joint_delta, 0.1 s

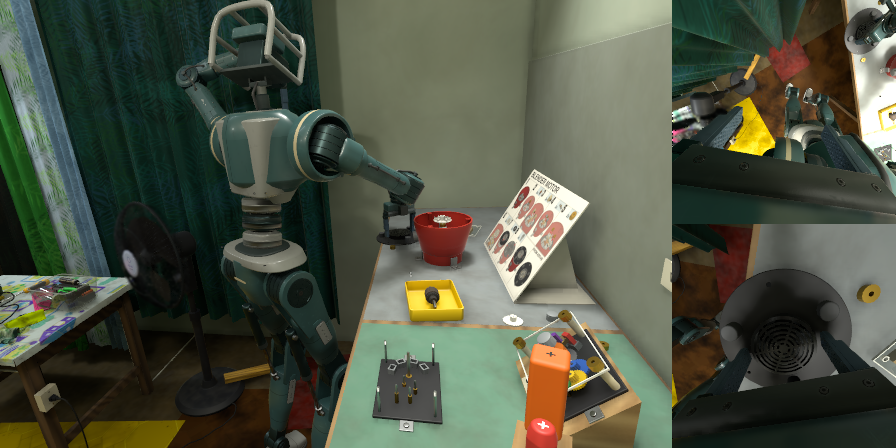R joints 58 13 -70 63 -123 86 -18, 531 -76 26, 0 1 -100, 90 -44 0, 97. L joints 6 131 41 115 -31 104 -133, 247 252 523, 0 0 -100, 0 -100 0, 110. Torso joints 471. Base. Camera -627 -983 541, 64 70 -30, 72 -69 -8

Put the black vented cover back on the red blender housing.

R496498498494497493498500 B500500500
